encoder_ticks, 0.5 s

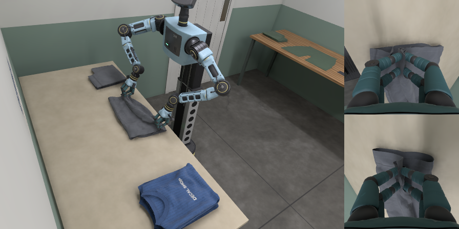R joints 73 31 -127 110 22 -62 -65, 413 -112 56, 48 1 -88, -88 5 -48, 0, tips 18 -11 128, 19 5 126, -19 8 128, -19 -8 128. L joints -23 62 -23 121 -158 50 47, 356 295 59, 41 -5 -91, 91 -4 42, 0, tips 19 11 128, 19 -6 127, -19 -8 128, -19 8 128. Torso joints 835. Base. Camera 1020 1278 1148, -47 -61 -64, -84 53 12
2883,2400,604,3296,2303,1348,1310,0,18,-11,128,19,5,126,-19,8,128,-19,-8,128,1789,2759,1790,3429,256,2614,2585,0,19,11,128,19,-6,127,-19,-8,128,-19,8,128,835,0,0,2048

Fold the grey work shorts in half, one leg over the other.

2865,2396,601,3294,2267,1336,1335,0,18,8,119,19,-18,111,-19,-18,111,-19,19,110,1759,2751,1793,3418,215,2576,2597,0,19,-8,118,19,18,111,-19,19,110,-19,-19,110,835,0,0,2048
